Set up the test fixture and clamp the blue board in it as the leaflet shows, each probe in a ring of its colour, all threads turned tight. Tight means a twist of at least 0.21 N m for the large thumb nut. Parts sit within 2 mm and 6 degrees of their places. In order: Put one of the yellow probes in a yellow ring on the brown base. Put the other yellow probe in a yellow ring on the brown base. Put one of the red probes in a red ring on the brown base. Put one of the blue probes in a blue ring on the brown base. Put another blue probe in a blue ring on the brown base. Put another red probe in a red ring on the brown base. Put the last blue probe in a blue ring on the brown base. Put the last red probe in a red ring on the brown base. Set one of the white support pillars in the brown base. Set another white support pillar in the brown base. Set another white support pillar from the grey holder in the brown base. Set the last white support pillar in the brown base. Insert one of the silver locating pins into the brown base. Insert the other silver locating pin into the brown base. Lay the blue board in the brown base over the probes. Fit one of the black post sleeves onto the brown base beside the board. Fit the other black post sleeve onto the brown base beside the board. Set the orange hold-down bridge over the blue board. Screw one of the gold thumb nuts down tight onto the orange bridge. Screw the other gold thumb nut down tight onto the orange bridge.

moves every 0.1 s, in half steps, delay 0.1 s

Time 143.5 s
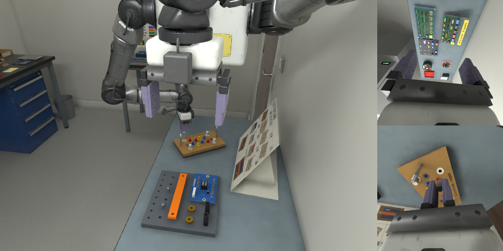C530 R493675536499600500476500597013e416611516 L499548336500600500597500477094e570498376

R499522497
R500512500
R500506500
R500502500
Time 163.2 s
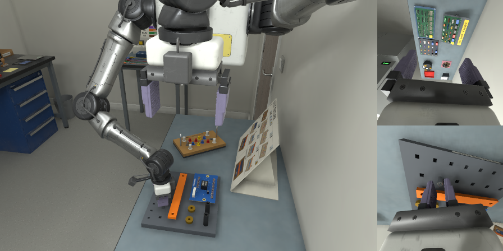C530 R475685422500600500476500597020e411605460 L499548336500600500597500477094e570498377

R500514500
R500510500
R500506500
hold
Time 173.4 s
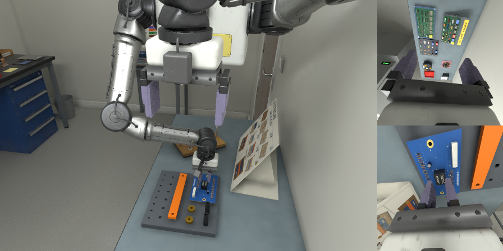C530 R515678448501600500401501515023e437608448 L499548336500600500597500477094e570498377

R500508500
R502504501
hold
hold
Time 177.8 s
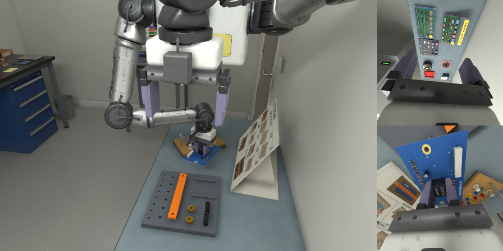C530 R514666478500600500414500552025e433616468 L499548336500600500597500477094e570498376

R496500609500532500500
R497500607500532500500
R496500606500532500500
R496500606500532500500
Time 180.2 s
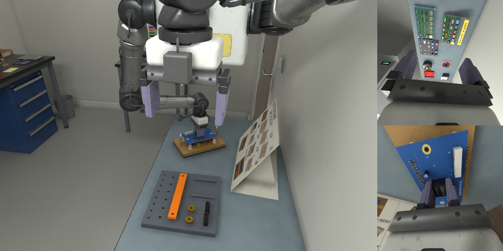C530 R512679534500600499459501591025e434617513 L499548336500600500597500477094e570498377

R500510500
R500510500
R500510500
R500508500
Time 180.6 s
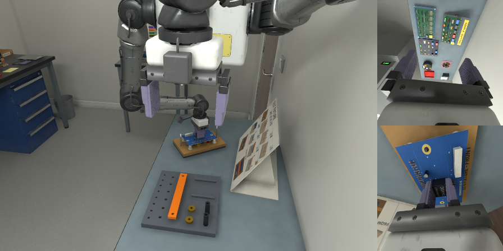C530 R512681534500600499459501591025e435618513 L499548336500600500597500477094e570498377

hold
hold
R500500500500500500500
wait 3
R500500500500500500510
hold
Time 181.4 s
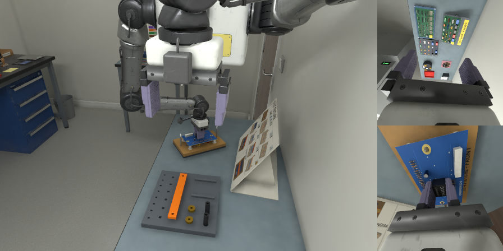C530 R512682534500600500459500591025e435618513 L499548336500600500597500477094e570498377

hold
hold
R500496500
R500486500
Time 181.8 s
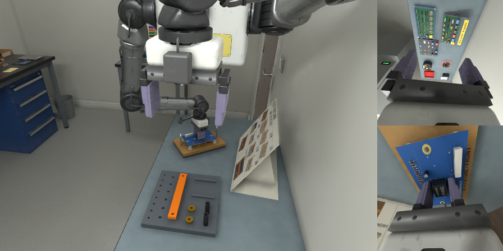C530 R512682534500600500459500591035e435618513 L499548336500600500597500477094e570498377

R500474496
R501458485498502499500
R501450464
R502460433
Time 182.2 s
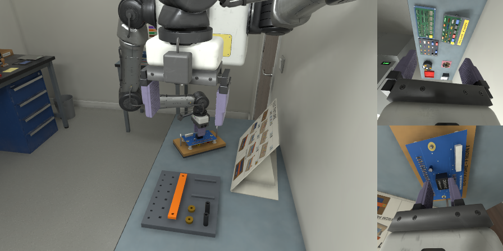C530 R512675532500600500459501591035e434617513 L499548336500600500597500477094e570498377

R502476403
R504488391500502500500e495508436
R505496389
R503500388
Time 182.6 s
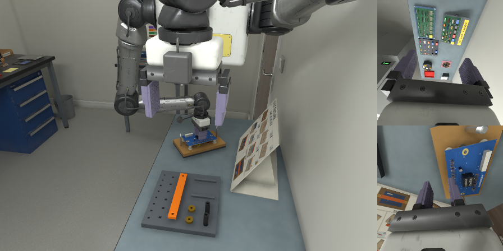C530 R513670512500600500460500592035e432618504 L499548336500600500597500477094e570498377

R502500390
R503500393500502500500
R505500392
R504500391500502500500
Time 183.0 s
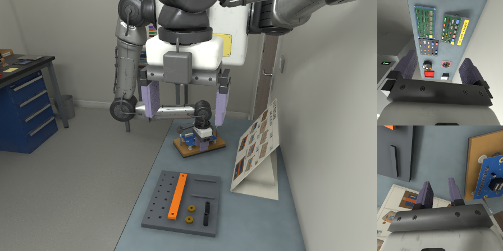C530 R514670489500600500461500592035e432619491 L499548336500600500597500477094e570498377

R502500390
R503500388500502500500
R502500390
R504500391e511488433
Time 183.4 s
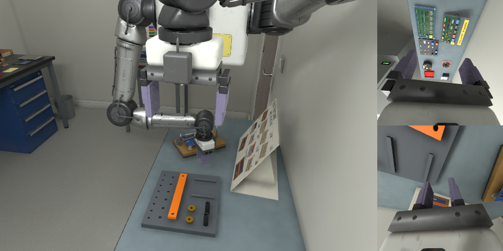C530 R515670466500600500462500593035e433618479 L499548336500600500597500477094e570498377

R504500391500502500500
R503500388
R503500393498502499500
R503498393
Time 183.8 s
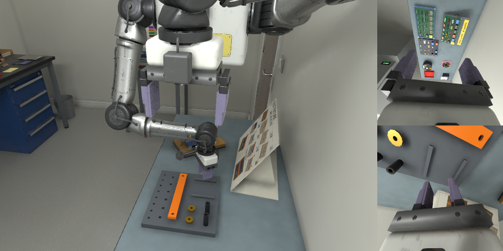C530 R515670443500600500463500593035e436615465 L499548336500600500597500477094e570498376

R503498393500502500500
R502502406
R503506427
R501516451
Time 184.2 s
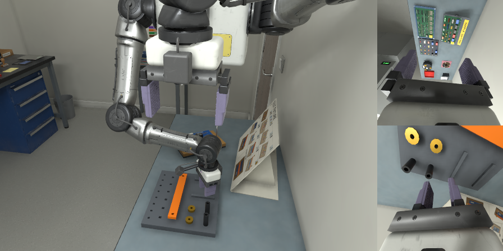C530 R516670422500600500464500593035e441612454 L499548336500600500597500477094e570498376

R500522470
R500522491
R500516500
R500510500
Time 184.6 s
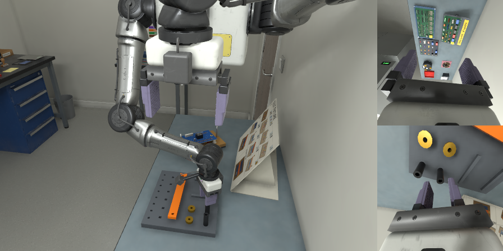C530 R516674416500600500464500593035e444611451 L499548336500600500597500477094e570498377

R500506500
hold
hold
hold
hold
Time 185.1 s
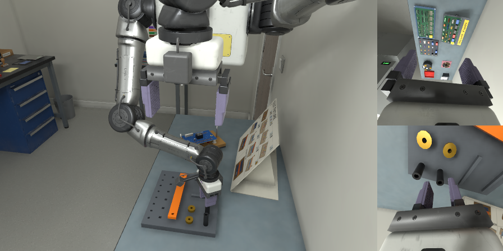C530 R516676416500600500464500593035e444611451 L499548336500600500597500477094e570498376

hold
R500504500500500500493
R502510501
R502516501
R502522501
R500524500
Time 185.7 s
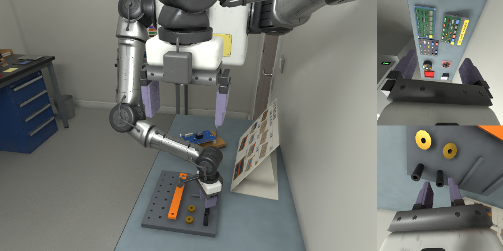C530 R516677417500600500464500593035e445611451 L499548336500600500597500477094e570498376

R500524500
R498518499
R500514500
R500510500
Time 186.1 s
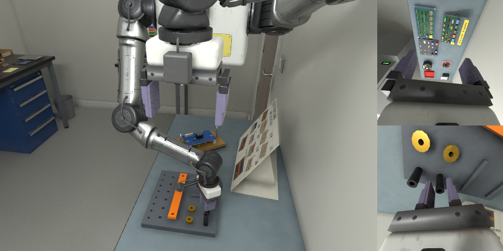C530 R516682417500600500464500593028e447612452 L499548336500600500597500477094e570498377

R500506500
hold
R500502500
hold
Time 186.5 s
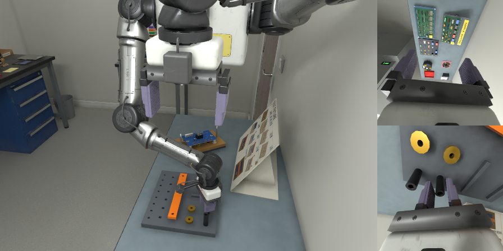C530 R516684417500600500464500593028e447612452 L499548336500600500597500477094e570498376

hold
hold
R500500500500500500481
hold
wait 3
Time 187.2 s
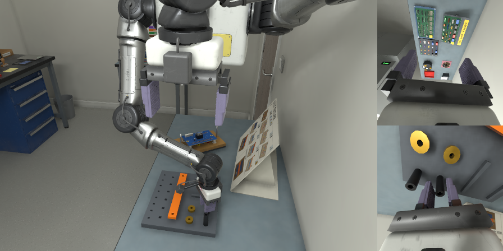C530 R516684417500600500464500593025e447612452 L499548336500600500597500477094e570498376

hold
hold
hold
R500492500
R500478500
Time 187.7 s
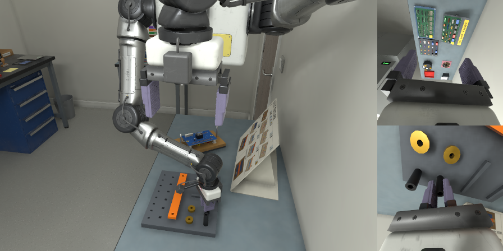C530 R516684417500600500464500593016e447612452 L499548336500600500597500477094e570498377

R501458503
R501440507
R505426525
R509420550
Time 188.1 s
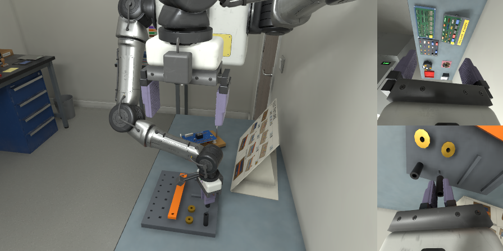C530 R517674418501600500464500593016e444611452 L499548336500600500597500477094e570498376

R512428579
R516444597
R518462607
R519474614
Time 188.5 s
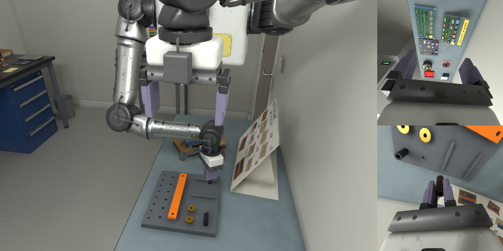C530 R519660434501600500464500593016e440613456 L499548336500600500597500477094e570498377

R519484614
R518492616
R519496617
R519500614
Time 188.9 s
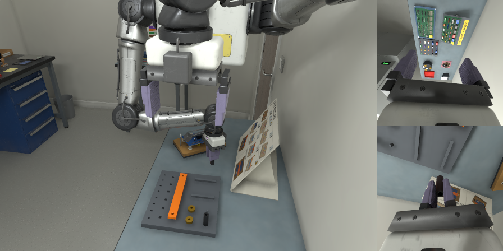C530 R523657459500600500464500593016e442617467 L499548336500600500597500477094e570498376

R519500614
R519502614
R520500615500500500500
R519500614e524508558
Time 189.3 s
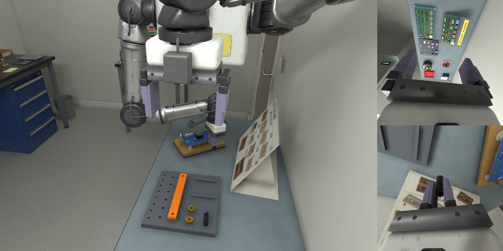C530 R527657483500600500464500593016e445620481 L499548336500600500597500477094e570498376

R519500614e524506558
R518500611e524502561
R519500614
R519500614
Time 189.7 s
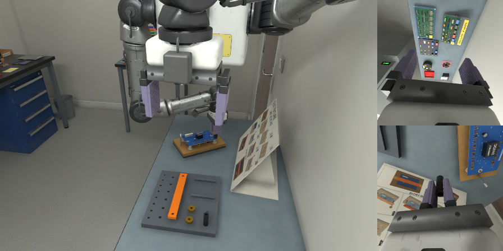C530 R530657507500600500464500593016e449621493 L499548336500600500597500477094e570498377

R519500614
R519500614
R516502606
R515502592e526490550
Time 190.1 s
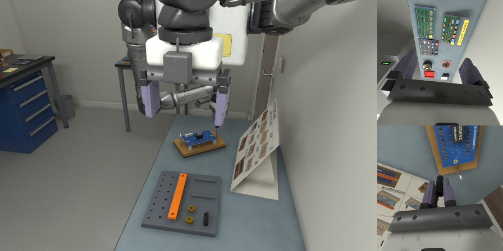C530 R534657531500600500464500593016e455620508 L499548336500600500597500477094e570498376

R512506567e522492535
R509516543e514494521
R502522526
R500520509
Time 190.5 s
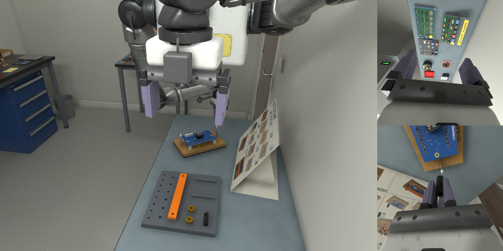C530 R536659544500600500464500593016e459618517 L499548336500600500597500477094e570498376

R499514502
R500508500
R500504500
hold
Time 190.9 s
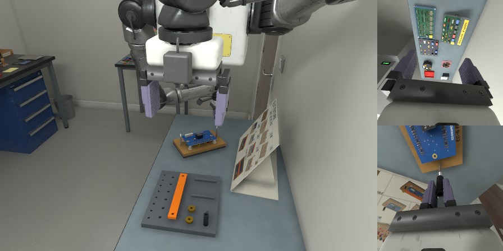C530 R536662545500600500464500593016e459618517 L499548336500600500597500477094e570498376

hold
R500500500499500502500
hold
hold
hold
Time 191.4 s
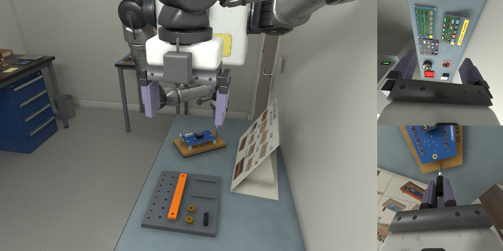C530 R536662545500600499464500593016e459618517 L499548336500600500597500477094e570498376

hold
R500502500
R497506501
R497510501
R498510499
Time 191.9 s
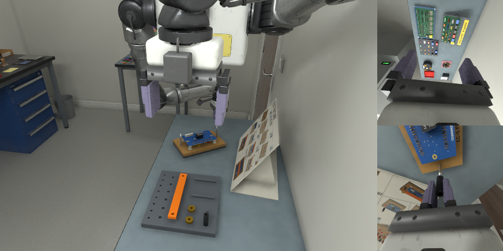C530 R536663545500600499464500593016e459618517 L499548336500600500597500477094e570498376

R498510499
R500508500
hold
hold
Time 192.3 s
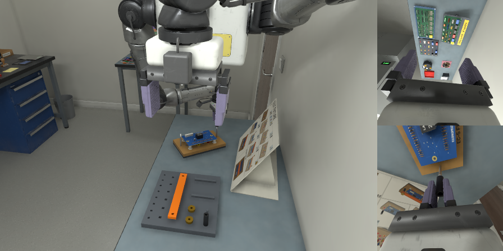C530 R536665545500600499464500593016e459618517 L499548336500600500597500477094e570498376

R500500500
hold
R500502500
R500506500
R500514500
R500522500
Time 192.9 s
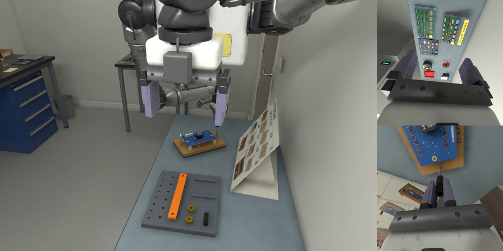C530 R536666545500600499464500593016e459618517 L499548336500600500597500477094e570498376

R500532500
R500540500
R500546500
R500544500
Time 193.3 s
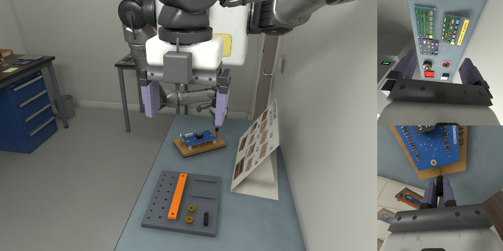C530 R536672545499600499464500593016e460618517 L499548336500600500597500477094e570498376

R500536500
R500528500
R500520500
R500512500
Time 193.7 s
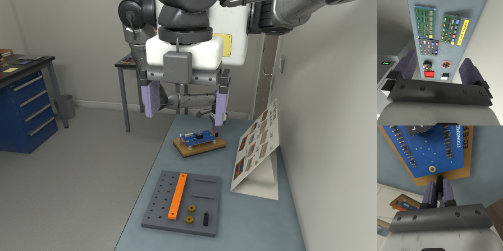C530 R536680545499600499464500593016e461618516 L499548336500600500597500477094e570498376

R500508500e504502493
hold
R500502500
hold
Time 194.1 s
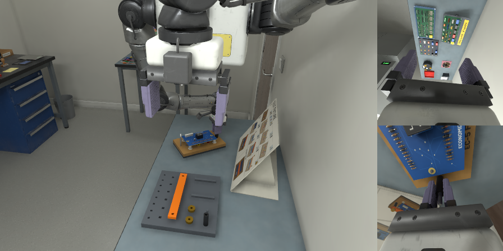C530 R536682545500600499464500593016e462618515 L499548336500600500597500477094e570498376

hold
R500502500500500500512
hold
hold
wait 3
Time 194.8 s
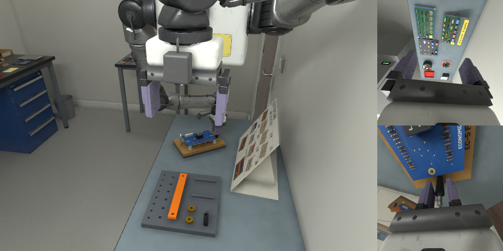C530 R536682545500600499464500593028e462618516 L499548336500600500597500477094e570498377

R500492500
R500480500
R500462500
R500442500
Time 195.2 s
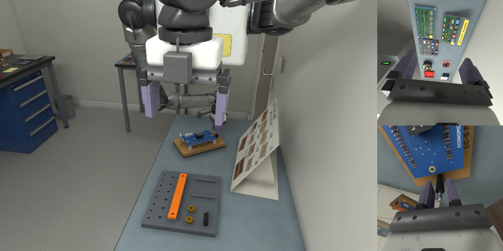C530 R536679545500600499464500593028e461618516 L499548336500600500597500477094e570498377

R498432483
R491438452
R486456420e475512453
R483478400e473512436
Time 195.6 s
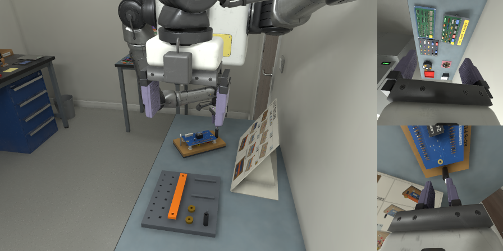C530 R535666538500600500464500593028e458619515 L499548336500600500597500477094e570498377

R483494391
R484500390
R483502391
R482502393
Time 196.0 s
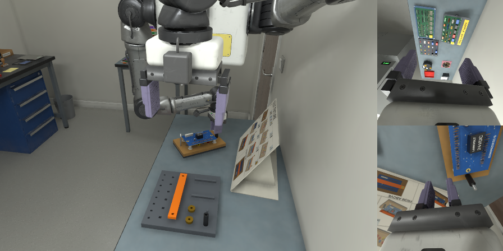C530 R531665516500600500464500593028e452621501 L499548336500600500597500477094e570498376

R482502393
R484500394e478498434
R485500392e479496432
R481500390500500500500e480492435
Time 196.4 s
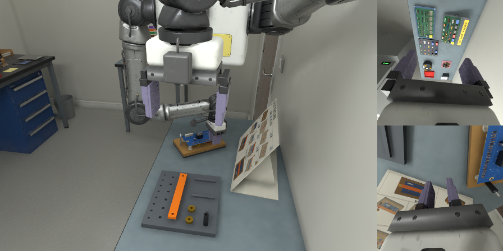C530 R528665493500600500464500593028e447621488 L499548336500600500597500477094e570498376

R482500393
R482500393
R483502391
R482502393
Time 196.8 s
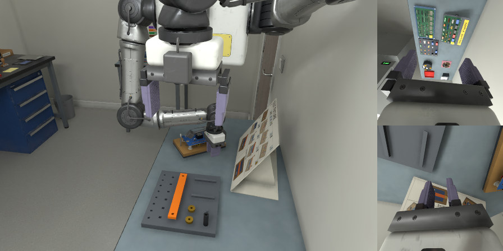C530 R524665470500600500464500593028e443619475 L499548336500600500597500477094e570498377

R482500393
R482500393
R485500392
R482500393
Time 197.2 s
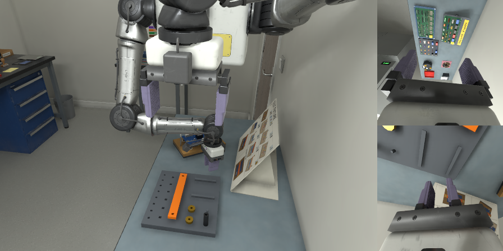C530 R521665450500600500464500593028e441616464 L499548336500600500597500477094e570498377

R482500393
R483500391
R485502392
R482504393
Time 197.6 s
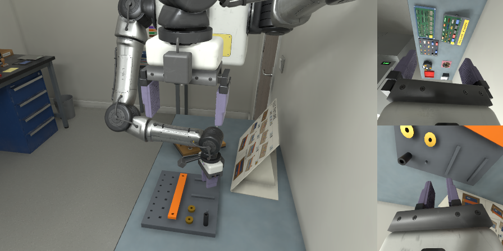C530 R518665428500600500464500593028e440611453 L499548336500600500597500477094e570498376

R483514405
R488526421
R491536448
R496538473
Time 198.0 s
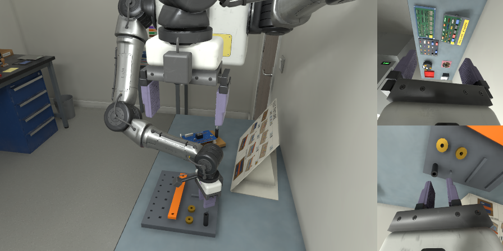C530 R515669406500600500464500593028e443607444 L499548336500600500597500477094e570498376

R498532490
R501524498
R499514502500500500500
R502506501
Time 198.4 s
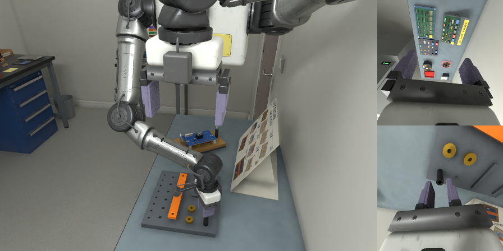C530 R514675404500600500464500593028e446607443 L499548336500600500597500477094e570498377

R500502500
hold
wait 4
R500504500
R503510499
